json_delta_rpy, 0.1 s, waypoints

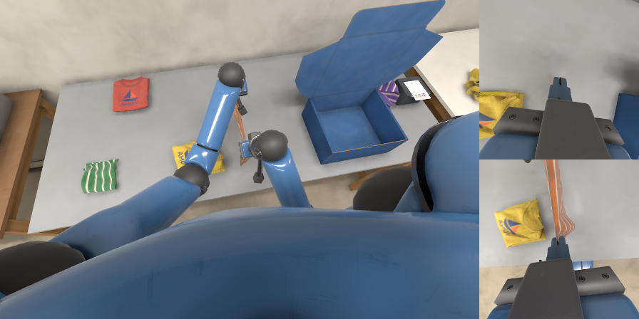R 381 -104 987, 44 12 -89, 2 -99 -12, 2. L 626 -100 985, 46 -9 -88, -2 -100 9, 2. Base. Camera 88 -14 1594, 39 -8 -92, -20 -98 0

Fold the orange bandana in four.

{"right": {"position": {"x": -2.0, "y": 1.6, "z": 0.1}, "rotation": {"roll": -0.1, "pitch": 1.0, "yaw": 0.2}, "grip": 0.03}, "left": {"position": {"x": 1.0, "y": 0.9, "z": -0.5}, "rotation": {"roll": 0.2, "pitch": 0.5, "yaw": 0.0}, "grip": 0.04}, "base": {"forward": -21.6, "left": 95.3, "turn_left": 0.0}}
